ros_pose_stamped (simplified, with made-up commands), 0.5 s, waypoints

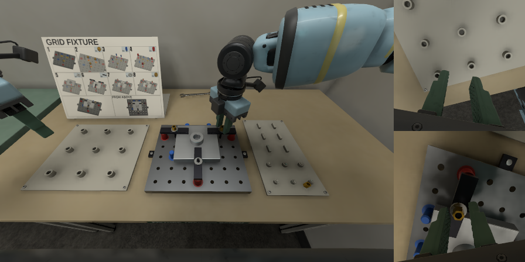R 513 -86 74, -1 0 -100, -87 -50 1, 26. L 425 365 159, 0 0 -100, -51 -86 0, 29. Base. Head 0 48. Camera 214 0 384, 67 0 -74, 0 -100 0
right_pose: {position: {x: 0.5134, y: -0.0857, z: 0.0737}, orientation: {x: 0.865, y: -0.501, z: -0.003, w: 0.002}}
right_gripper: {position: 0.0257}
left_pose: {position: {x: 0.4251, y: 0.3652, z: 0.1590}, orientation: {x: 0.965, y: -0.262, z: 0.000, w: 0.002}}
left_gripper: {position: 0.0288}
base: {forward: 0.0000, left: 0.0000, turn_left: 0.000}
head: {pan: -0.002, tilt: 0.838}

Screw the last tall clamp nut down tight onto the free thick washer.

right_pose: {position: {x: 0.5095, y: -0.0926, z: 0.0948}, orientation: {x: 0.927, y: -0.375, z: -0.003, w: 0.002}}
left_pose: {position: {x: 0.4253, y: 0.3652, z: 0.1589}, orientation: {x: 0.965, y: -0.262, z: 0.000, w: 0.003}}
base: {forward: 0.0000, left: -0.0001, turn_left: 0.000}
head: {pan: -0.005, tilt: 0.837}
